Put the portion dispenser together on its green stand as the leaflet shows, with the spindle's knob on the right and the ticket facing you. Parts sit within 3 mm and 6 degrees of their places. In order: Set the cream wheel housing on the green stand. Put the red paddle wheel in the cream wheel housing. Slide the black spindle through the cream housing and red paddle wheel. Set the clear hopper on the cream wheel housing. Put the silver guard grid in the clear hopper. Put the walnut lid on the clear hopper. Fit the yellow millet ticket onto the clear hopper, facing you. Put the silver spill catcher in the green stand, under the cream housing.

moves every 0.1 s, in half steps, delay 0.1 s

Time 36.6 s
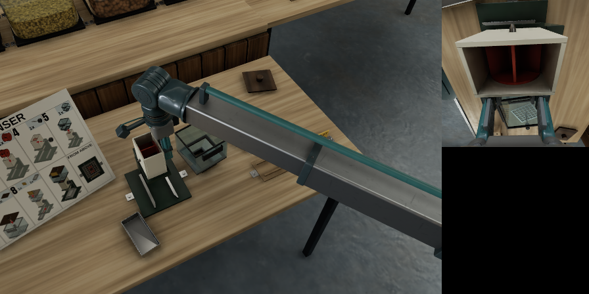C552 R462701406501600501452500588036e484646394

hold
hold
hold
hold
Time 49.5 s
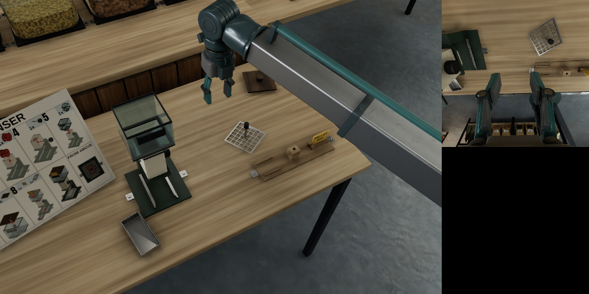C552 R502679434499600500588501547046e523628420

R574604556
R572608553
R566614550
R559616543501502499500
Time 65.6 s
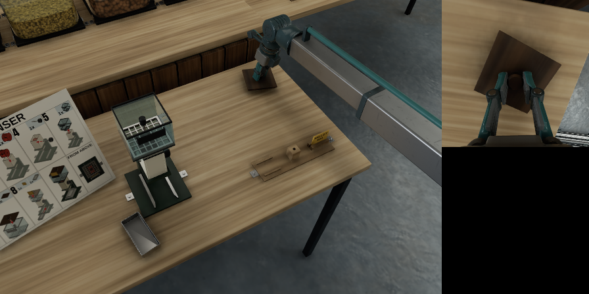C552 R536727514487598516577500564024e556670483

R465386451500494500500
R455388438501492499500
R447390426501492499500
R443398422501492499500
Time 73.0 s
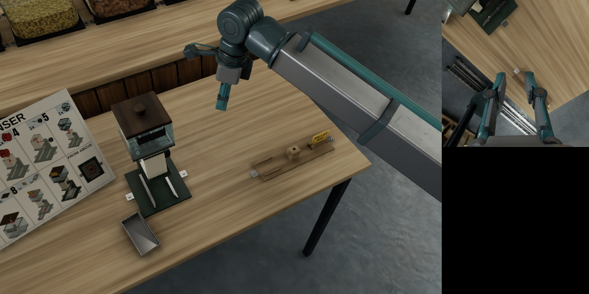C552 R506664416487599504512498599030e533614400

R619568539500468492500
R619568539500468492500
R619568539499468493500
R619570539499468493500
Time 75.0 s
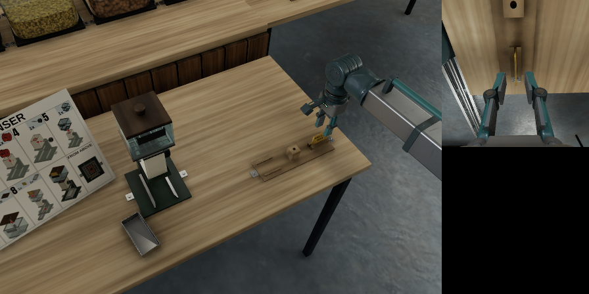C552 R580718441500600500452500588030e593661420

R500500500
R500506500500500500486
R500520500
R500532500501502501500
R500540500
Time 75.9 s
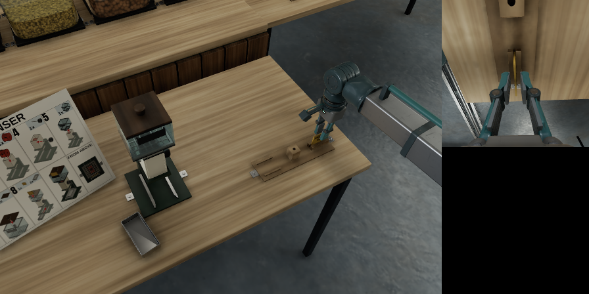C552 R580725441500600500452500588016e594668420

hold
hold
R500500500500500500484
hold
hold
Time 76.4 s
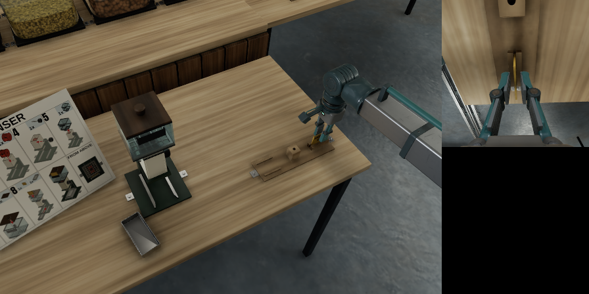C552 R580726441500600500452500588013e593668420

hold
hold
hold
hold
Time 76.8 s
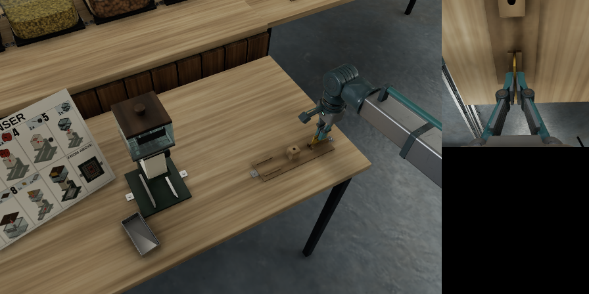C552 R580726441500600500452500588002e593668420

hold
R500478500
R496452498
R481426488
R457414474499500501500
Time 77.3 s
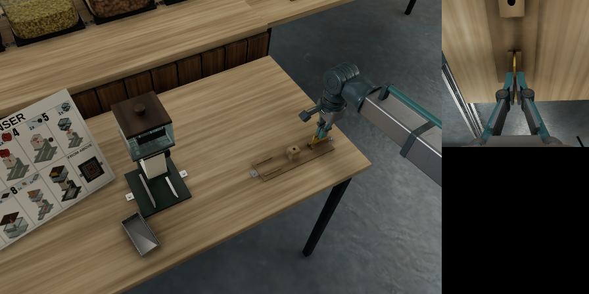C552 R579722441500600500452500588002e593663420

R432410459
R414410449
R404410442499500501500
R399412438498500504500
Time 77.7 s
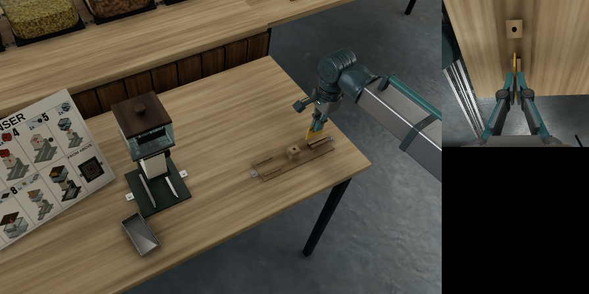C552 R569707435499600500452500588002e582650414

R396416438
R395416437
R393420438497500503500
R392420437497500503500
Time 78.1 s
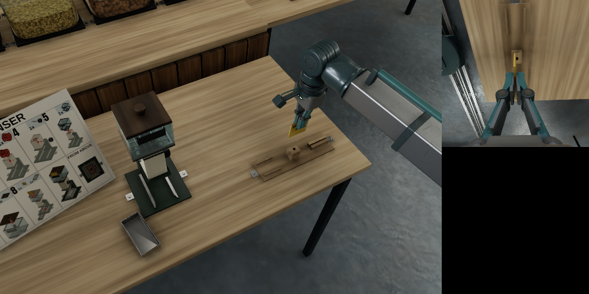C552 R552693424498600499452500588002e568638406

R392420437
R392422437498500504500
R389422437498500504500
R388424438
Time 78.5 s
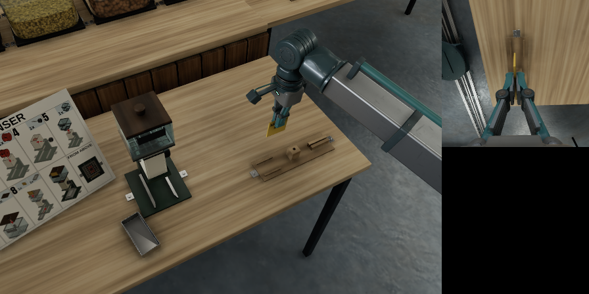C552 R534680414496600498452500588002e553627398

R388424438497500503500
R386426439497500503500
R386426439
R386428439498498504500
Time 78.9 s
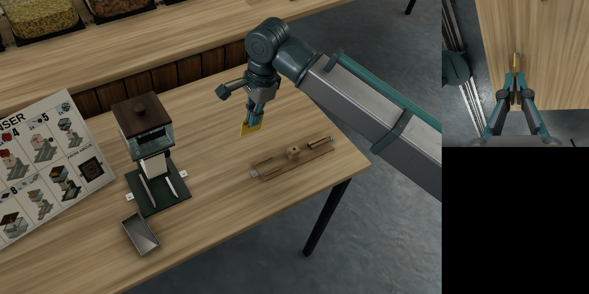C552 R515667404495600497452500588002e536615391

R385430441498498504500
R383430442498500504500
R382432444497500503500
R377434445497500503500
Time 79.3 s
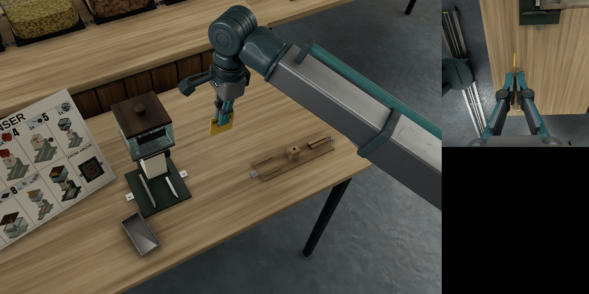C552 R496656394493600496452500588002e519605383

R374438448
R374444453498500504500
R379462468
R390482485
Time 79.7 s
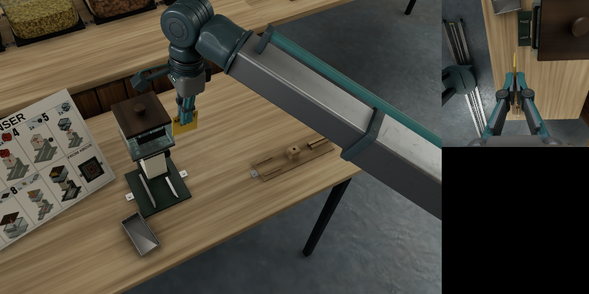C552 R476646386492600495452500588002e500596378

R415508506
R443524521
R471524522
R488514514
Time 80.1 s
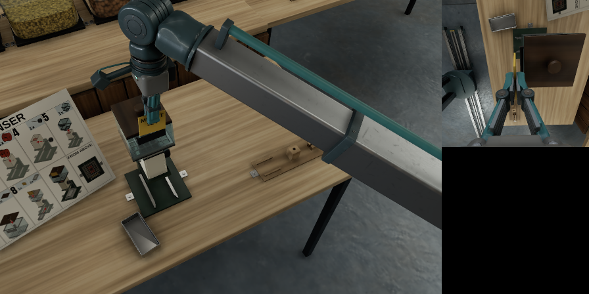C552 R462647387491599495452500588002e489598380

hold
hold
hold
R498504504
R498506507
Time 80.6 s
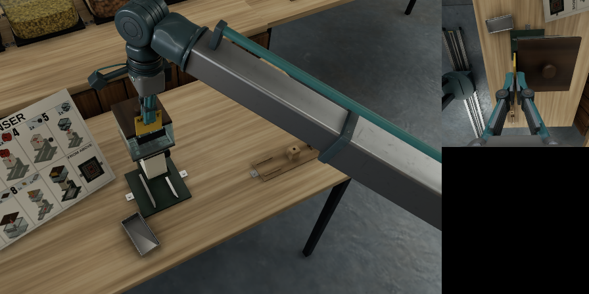C552 R461648388491599495452500588002e488598380

R497510508
R500514506
R503512503
R506510503
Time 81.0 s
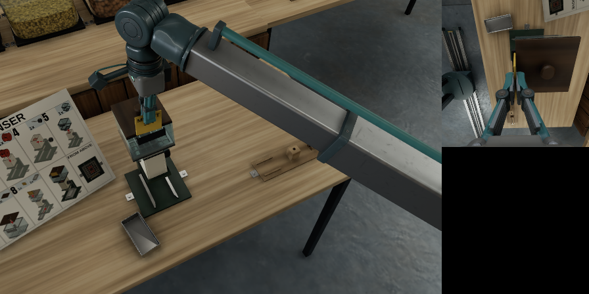C552 R461649389491599495452500588002e488600381

R501506501503500494500
R499506499506500489500
R493508496508500485500
R493508496508500485500
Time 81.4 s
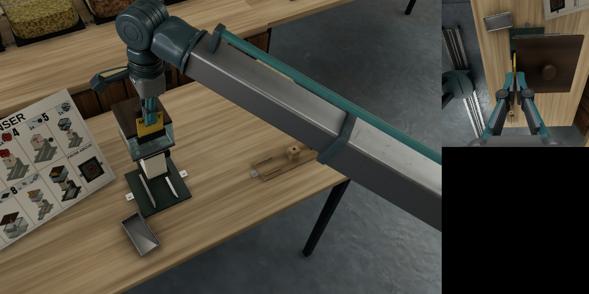C552 R461651389494600497452500588002e486601380

R494506497
R497502497503500494500
R500500500
hold
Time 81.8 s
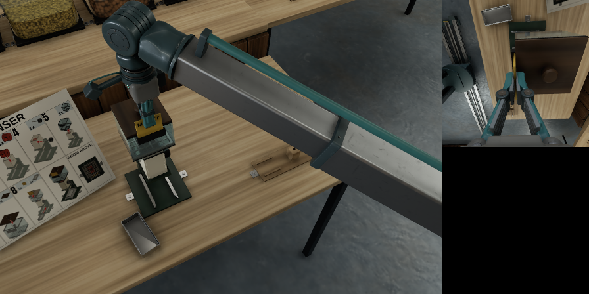C552 R461652388500600500452500588002e483601379

R500500500
hold
R500504500
R501510499
R501514499
R501516499
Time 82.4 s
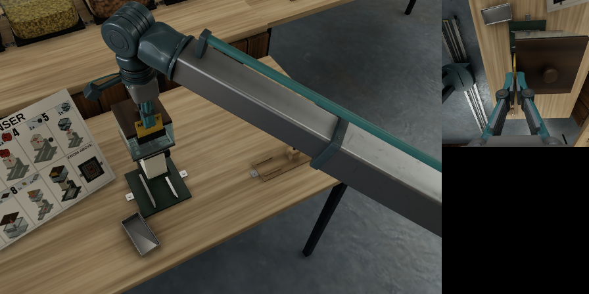C552 R461653388500600500452500588002e483603379

hold
hold
R500502500
hold
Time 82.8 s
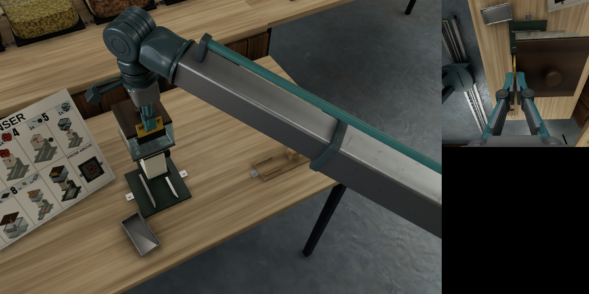C552 R461654388500600500452500588002e483604379

hold
R500500500500500500512
hold
hold
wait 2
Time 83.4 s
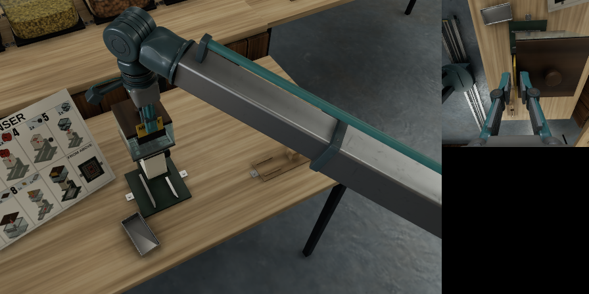C552 R461654388500600500452500588018e483604379

hold
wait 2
R500476500
R500452497
R512438481501510504500
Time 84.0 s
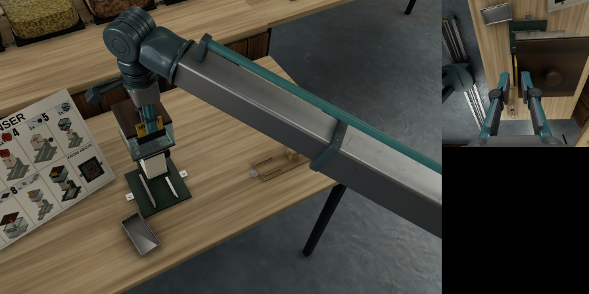C552 R461653388500600500452500588018e483601378

R524444461501522510500
R538472435504532516500
R541498418504540519540
R536526409505544520540
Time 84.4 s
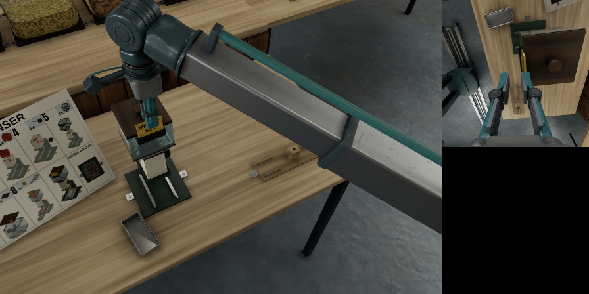C552 R465645382494600501463497593018e492596369

R523546410504546521540
R508562418504544521540
R496572425504544521540
R485578434504544521540
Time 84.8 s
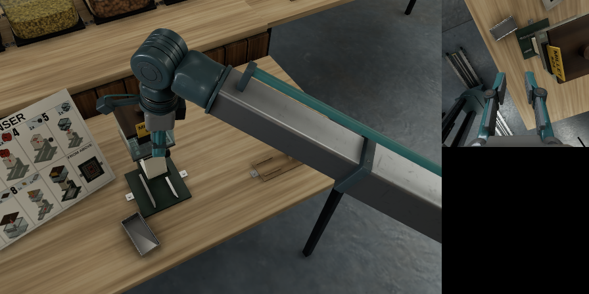C552 R468652367484598507488491599043e501605354

R479582443505546523540
R476584451505546523527
R475586455504546521500
R474588461505544520500
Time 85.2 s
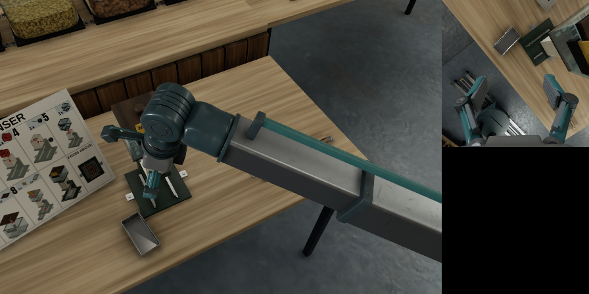C552 R465666358474595515515489598090e503619341

R474590467505544520500
R476594471505544523500
R477596475505544523500
R480598478504546521500
